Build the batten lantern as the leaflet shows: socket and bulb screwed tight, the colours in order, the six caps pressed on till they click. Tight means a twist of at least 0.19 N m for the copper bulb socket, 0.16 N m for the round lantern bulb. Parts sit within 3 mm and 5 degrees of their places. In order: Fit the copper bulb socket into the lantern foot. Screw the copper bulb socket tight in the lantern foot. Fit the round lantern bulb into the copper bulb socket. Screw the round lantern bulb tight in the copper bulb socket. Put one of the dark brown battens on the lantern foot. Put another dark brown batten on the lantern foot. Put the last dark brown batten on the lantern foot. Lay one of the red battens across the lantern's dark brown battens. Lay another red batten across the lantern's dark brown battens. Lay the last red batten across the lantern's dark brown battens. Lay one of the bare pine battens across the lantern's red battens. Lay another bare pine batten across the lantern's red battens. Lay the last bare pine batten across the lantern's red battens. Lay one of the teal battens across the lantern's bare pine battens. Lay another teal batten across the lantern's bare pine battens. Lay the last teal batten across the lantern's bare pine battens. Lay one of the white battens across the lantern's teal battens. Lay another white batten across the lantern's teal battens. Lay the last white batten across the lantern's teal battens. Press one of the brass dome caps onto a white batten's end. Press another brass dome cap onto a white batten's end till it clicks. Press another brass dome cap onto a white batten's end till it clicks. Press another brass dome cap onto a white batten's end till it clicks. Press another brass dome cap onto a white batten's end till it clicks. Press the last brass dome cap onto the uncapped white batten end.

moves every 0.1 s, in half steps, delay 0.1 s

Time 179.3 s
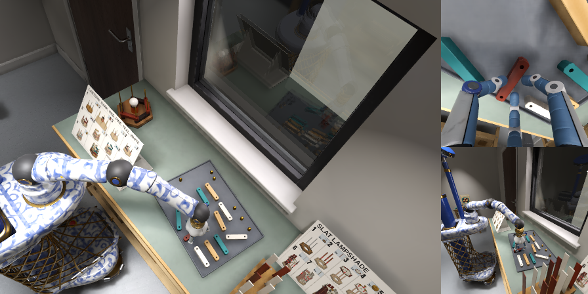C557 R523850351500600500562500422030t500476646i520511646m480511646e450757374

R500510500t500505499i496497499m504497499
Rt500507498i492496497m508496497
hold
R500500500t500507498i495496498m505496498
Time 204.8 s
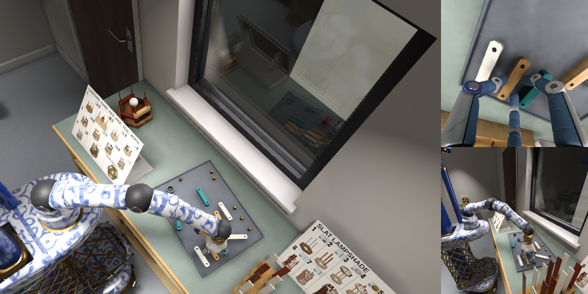C557 R543849335500600500582500557030t500478647i520511647m479512647e471751349

R500510500t500504499i497498499m503498499
R500504500t500506498i496496498m504496498
hold
Rt500507497i496495498m504495498
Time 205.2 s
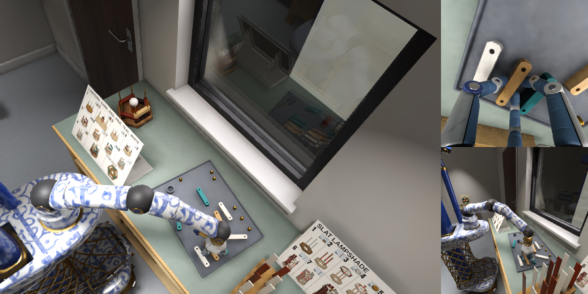C557 R543852335500600500582500557025t500478647i516511646m483511646e471753349

Rt500507498
hold
hold
Ri498495499m502495499
hold
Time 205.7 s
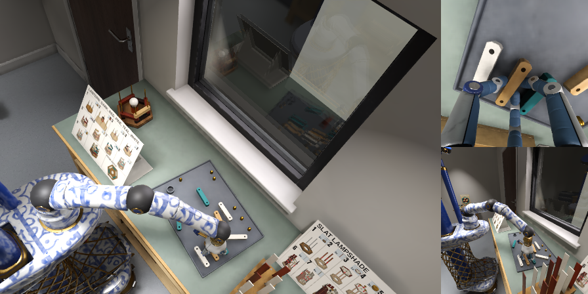C557 R543852335500600500582500557023t500478647i515510645m485510645e471753349

hold
R500498500
R500494500t500507497i499494498m501495498
R500482500i496496498m504496498
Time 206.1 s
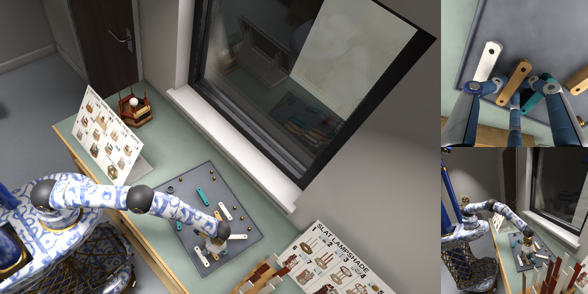C557 R543852335500600500582500557023t500478647i515510646m485510646e471753349

R498468501
R490450514502502500500
R481436532
R462448567500504500500
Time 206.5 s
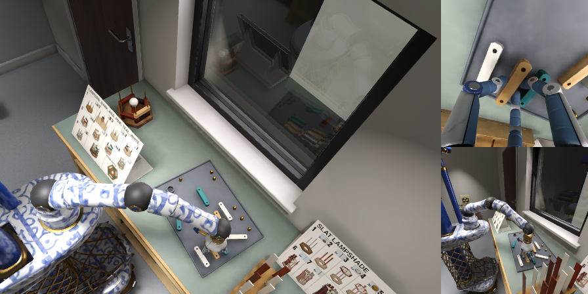C557 R543845336500600500583500556021t500478647i513510645m487510645e469748349

R445468595500506502500
R437478610500506502500i500496499m501496499
R437480610
R435480609500504502500
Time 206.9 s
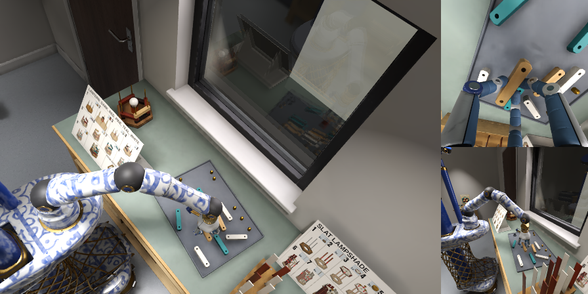C557 R532836355501600500585499553020t500479647i512510645m487510645e462731360

R435478609501506502500
R435478609501506502500t500506498i498497499m502497499
R433480609501506502500
R433480607500506502500
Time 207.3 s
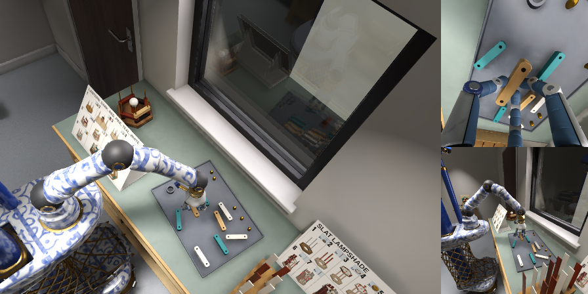C557 R518832379501600500587499550020t500479647i513510645m487510645e452720373

R432480606500506502500
R432480606501506502500
R432480606501504502500
R430480604500504500500
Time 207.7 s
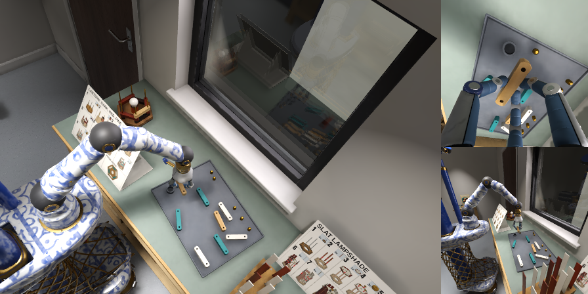C557 R503827403500600500589500546020t500478647i512510645m487510645e442714383

R430480604500506500500
R428478603501506502500
R428478603501506502500
R428480603
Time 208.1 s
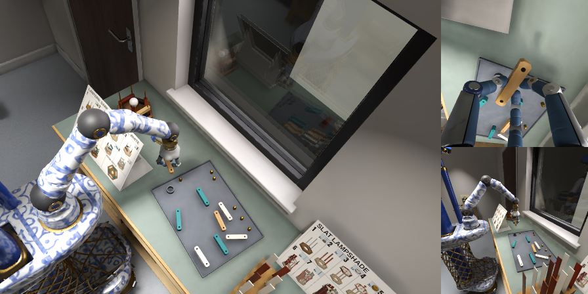C557 R488823426500600500591500542020t500478647i512510645m487510645e431711392

R428480603500504500500
R426480603500506500500
R424480602502506500500
R425480601502506500500
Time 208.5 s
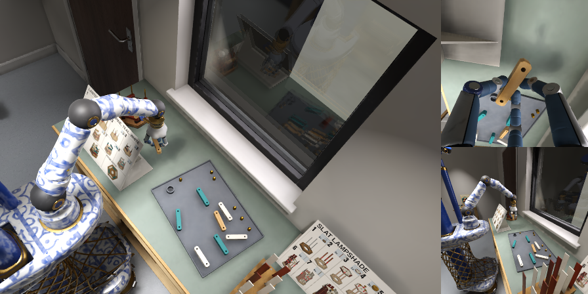C557 R472818449501600500592500538020t500478647i512510645m487510645e423711401

R425480601501506502500
R425480601500504502500
R423480600500504500500
R421484600502506500500
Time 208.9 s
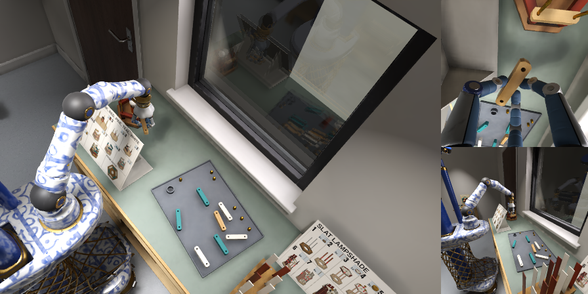C557 R455814472500600499594500534020t500478647i512510645m487510645e416715410

R421490600502506500500
R423494600502506500500
R421498598502504500500
R425500592502504500500
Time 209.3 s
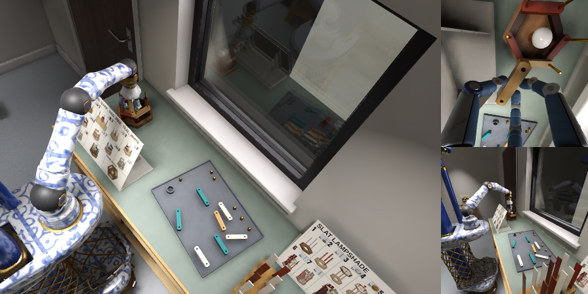C557 R438811494500600499596500530020t500478647i512510645m487510645e409725422

R434502580502504500500
R458512553
R481522526502502500500
R494516509
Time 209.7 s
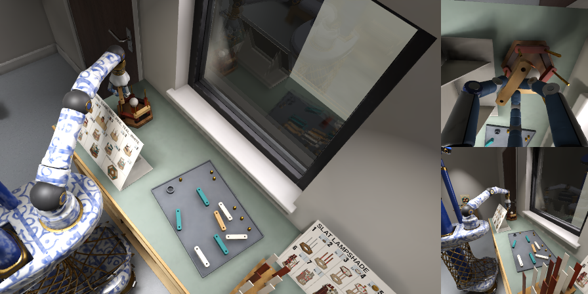C557 R424812511500600499596500527020t500478647i512510645m487510645e404741433

hold
hold
hold
hold
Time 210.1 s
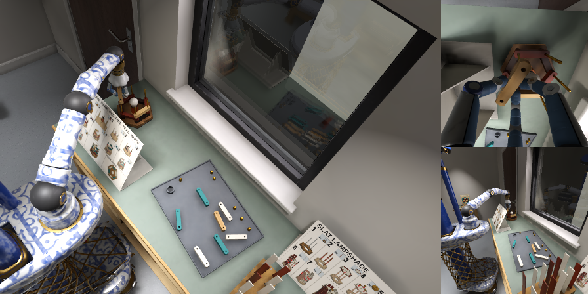C557 R423815513500600500596500527020t500478647i512510645m487510645e404743434

hold
R497502497
R493504496
R494506499
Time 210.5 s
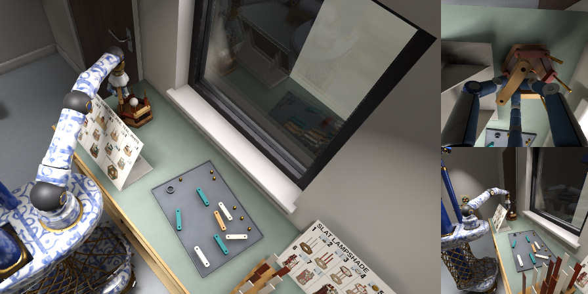C557 R423815512500600500596500527020t500478647i512510645m487510645e404742434

R500510500
R502514500
R500514500
hold
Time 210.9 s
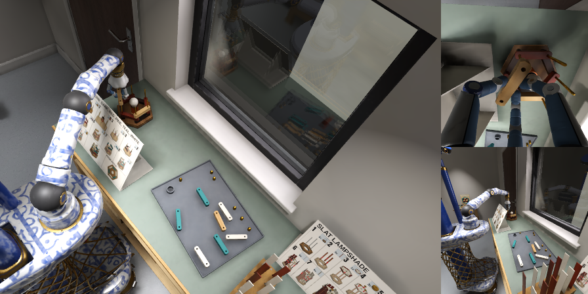C557 R423817512500600500596500527020t500478647i512510645m487510645e403742434

hold
hold
R500518500
R500540500
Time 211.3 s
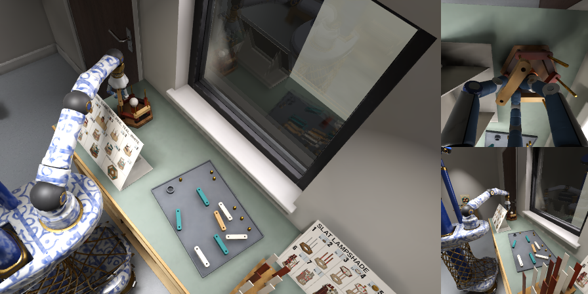C557 R422818512500600500596500527020t500478647i512510645m487510645e403743434

R500560500
R500568500
R500556500
R502536500
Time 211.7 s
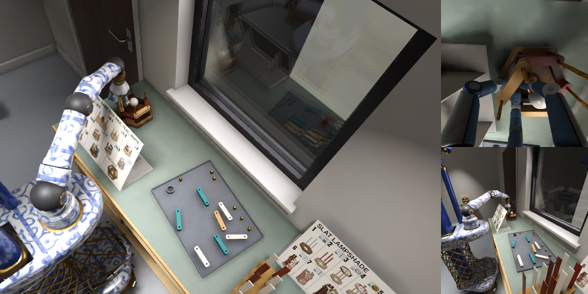C557 R422832512500600500596500527020t500478647i512510645m487510645e404747436

R500516500
hold
hold
hold
Rt500503499i499498499m501498499
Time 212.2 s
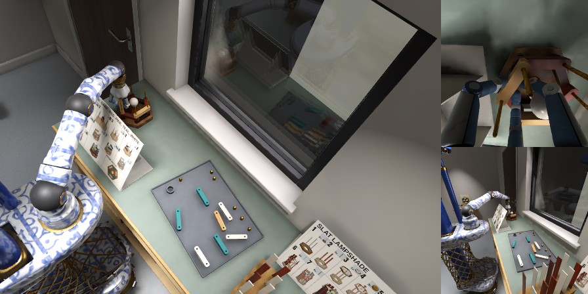C557 R422835512500600500596500527020t500478647i512510645m487510645e404749436

Rt500501500i499500500m501500500
Rt500499500i501500500m499501500
Rt500498500i502501500m498501500
Rt500498500i503501500m497501500
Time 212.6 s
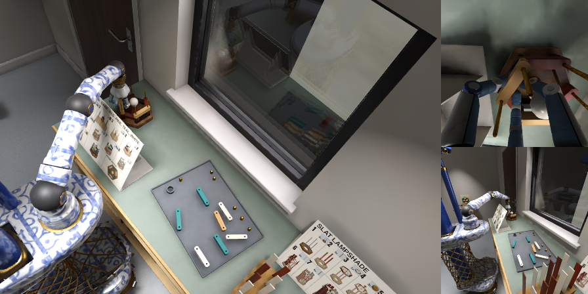C557 R422835512500600500596500527022t500477647i512511645m487511645e404749436

Rt500497499i503501500m497501500
Rt500495500i508503501m493502501
Rt500497500i508502501m492502501
Rt500499500i507501501
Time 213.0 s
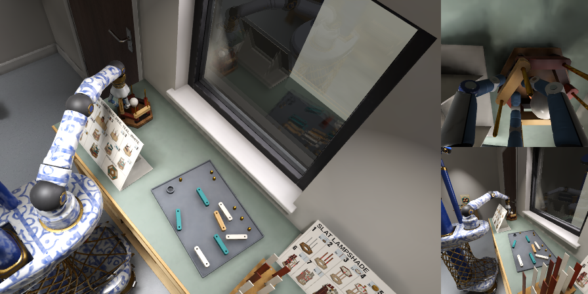C557 R422835512500600500596500527032t500473647i518513646m482513646e404749436

Rm496501501
R500488498
R500468498
R500440500i501500500m499500500
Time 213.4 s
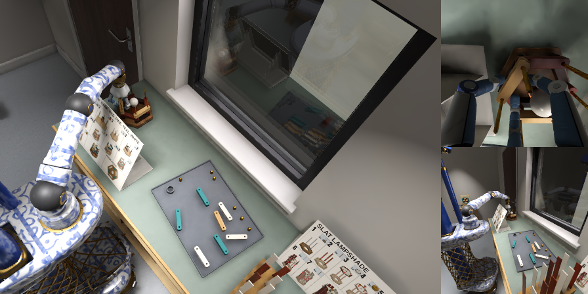C557 R422833512500600500596500527038t500472647i523513646m477514647e404748436

R500412500
R514410485
R538428458
R558456434498498500500
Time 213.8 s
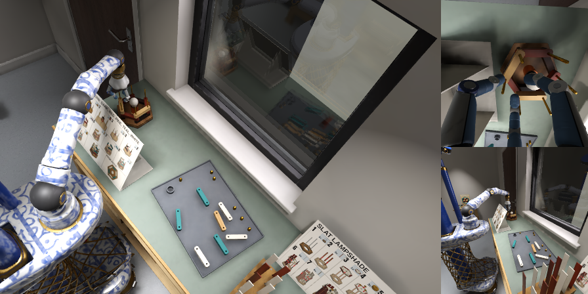C557 R425816510500600501596500527039t500472647i523513646m476514647e404741433

R572484419498496500500
R582504414e524442453
R585510410500498500500e526452455
R583512410498496500500
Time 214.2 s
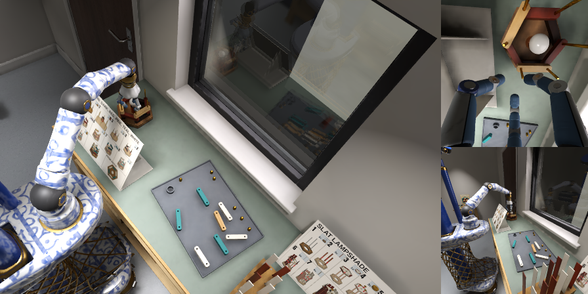C557 R441813492500600501596500528039t500472647i523513646m476514647e409725422

R582514412498496500500
R582514412
R583516410498498500500
R582518412498496500500
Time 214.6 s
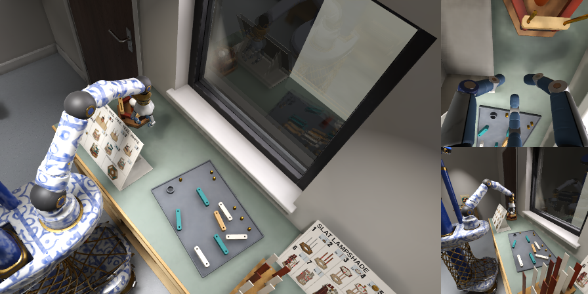C557 R459816472500600501595500531039t500472647i523513646m476514647e416718413

R582518412500496500500
R582518412500496500500
R582518412
R582520412498498500500
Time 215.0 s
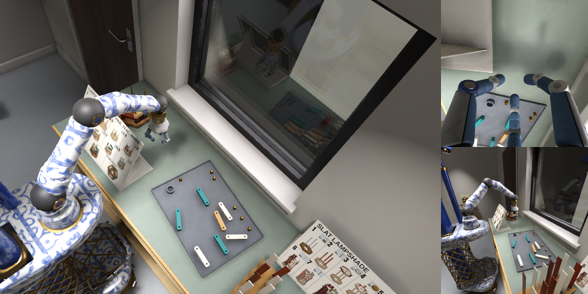C557 R477821452500600501594500534039t500472647i523513646m476514647e425715405

R582518412498496500500
R583518410
R583518410500498498500
R582518412500496498500
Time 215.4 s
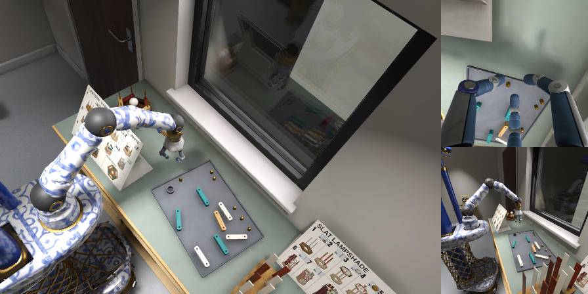C557 R495825432500600500593500536039t500472647i523513646m476514647e435717398

R582518412
R582518412500498500500
R581518409500496500500
R581518409
